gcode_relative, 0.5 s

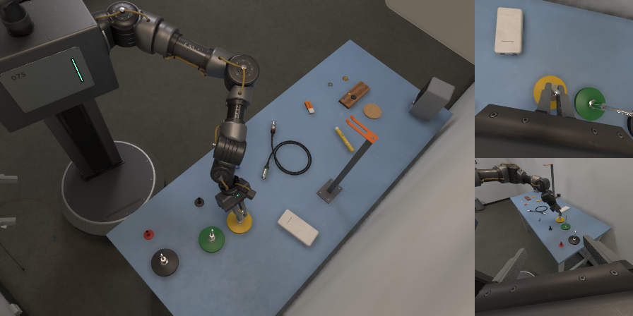R 408 -209 372, 31 85 -43, 95 -27 15, 110. L 666 329 83, 53 6 -85, 12 -99 0, 11. Camera 936 26 1252, -35 31 -89, 54 84 8

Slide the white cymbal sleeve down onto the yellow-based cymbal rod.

T2 G91 G1 X0.2 Y0.3 Z-0.2 A0.0 B0.0 C0.0 S50.4
